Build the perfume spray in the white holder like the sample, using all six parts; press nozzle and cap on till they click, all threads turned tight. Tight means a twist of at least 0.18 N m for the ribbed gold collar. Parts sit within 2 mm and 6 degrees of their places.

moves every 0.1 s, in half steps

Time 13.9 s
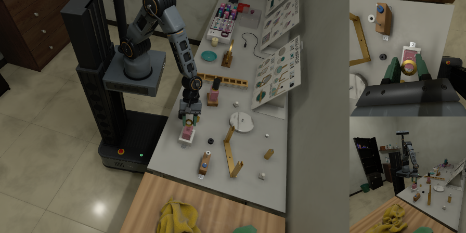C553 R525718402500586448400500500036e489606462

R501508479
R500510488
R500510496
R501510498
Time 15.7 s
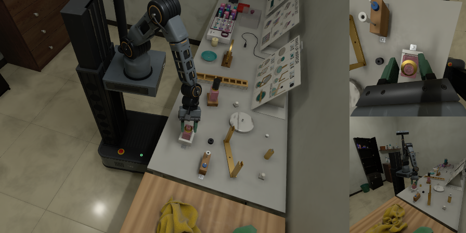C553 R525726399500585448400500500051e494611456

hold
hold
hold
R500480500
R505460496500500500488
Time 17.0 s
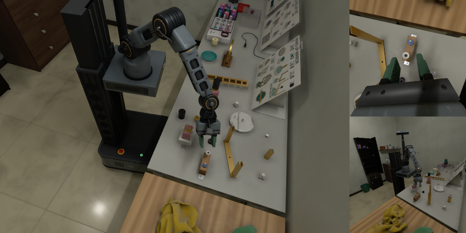C553 R544718373505581442400500491040e499620448

R516516482
hold
hold
hold
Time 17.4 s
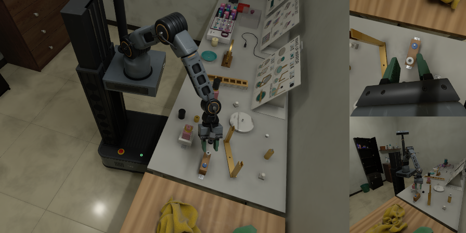C553 R546720371506580441401500490040e501622446

R498510487
R497518477
R498522480
R497518489
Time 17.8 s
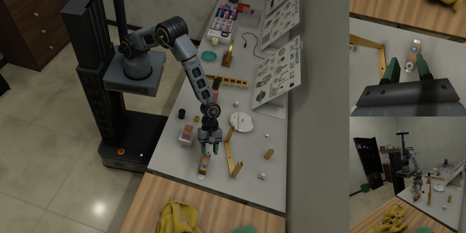C553 R546723367506580441401500490040e501625444

hold
R501502498
hold
R500500500500500500475
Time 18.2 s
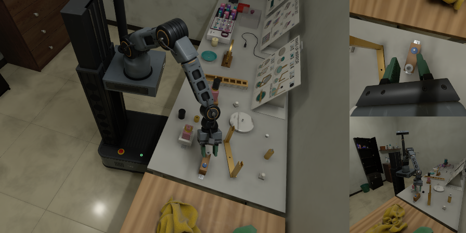C553 R545725367506580441401500490040e502626443

hold
hold
hold
hold
hold
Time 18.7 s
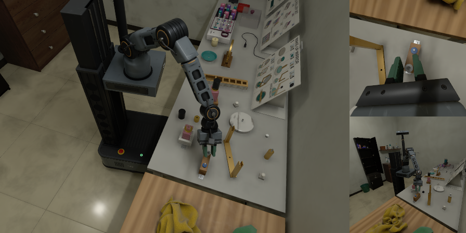C553 R545724367506580441401500490020e502626443

hold
hold
hold
R500500500500500500497
R500500500500500500497
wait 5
R500476500500500500495
R500452500
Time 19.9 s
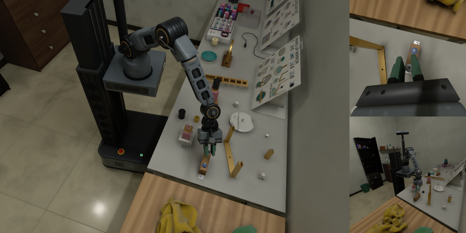C553 R545721367506580441401500490018e501625444

R500438500
R499436502
R492440514
R481448531
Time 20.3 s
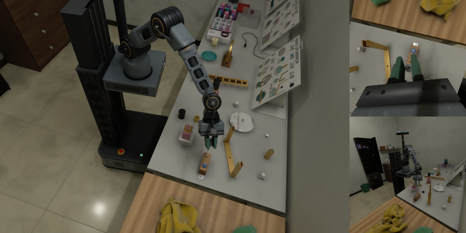C553 R544708369506580441401500490018e497618448

R470456550
R462462563
R454466575
R451470580
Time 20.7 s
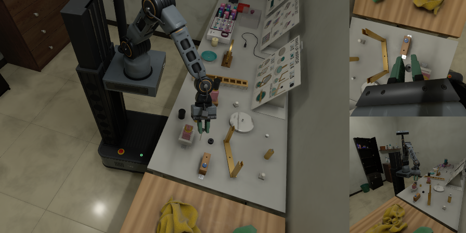C553 R535699383506580440401500490018e488607459

R448474581
R450482578
R461496560
R475508541
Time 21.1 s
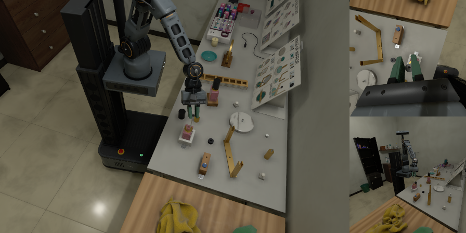C553 R526696398506580440401500490018e479599471

R489510519
hold
R500500500
R500500500
hold
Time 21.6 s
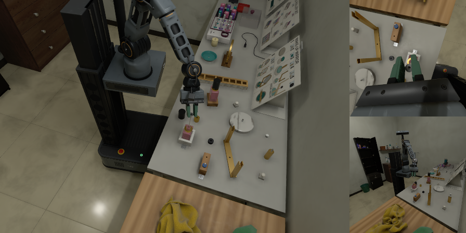C553 R525697400506580441401500490018e478599472

R496502500
R492506498
R494508499
R496512500
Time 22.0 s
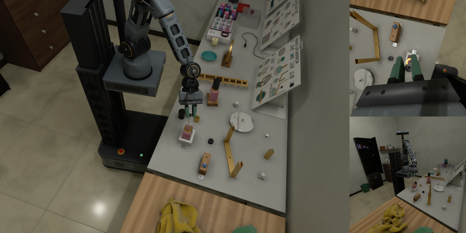C553 R524699399506580441401500490018e478599471

R497516501
R500522500
R502536501
R504548500
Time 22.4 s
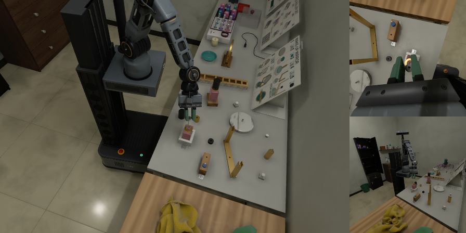C553 R524705399506580441401500490018e481600469

R504554500
R504552500
R502542501
R502532501
